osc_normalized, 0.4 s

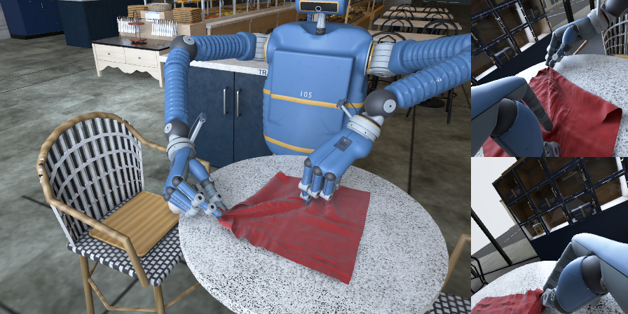R 943 -9 792, 10 86 -50, 100 -9 5, 0, tips 26 64 199, 30 87 201, 11 72 101, -19 69 90. L 725 206 775, -6 -13 -99, -91 42 0, 13, tips 27 -47 197, 29 -103 199, 11 -70 108, -18 -66 96. Camera 1571 354 1345, -79 -39 -48, -45 90 1

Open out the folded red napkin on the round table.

[-0.033, 0.035, -0.032, 0.000, 0.000, 0.000, 0.66, -0.009, -0.286, 0.032, -0.036, 0.263, 0.030, -0.006, -0.011, 0.097, 0.000, -0.032, 0.095, 0.000, -0.001, 0.000, 0.000, 0.000, 0.000, 0.79, 0.003, 0.012, -0.002, 0.000, 0.000, 0.000, 0.001, -0.004, 0.042, 0.000, 0.001, 0.043]
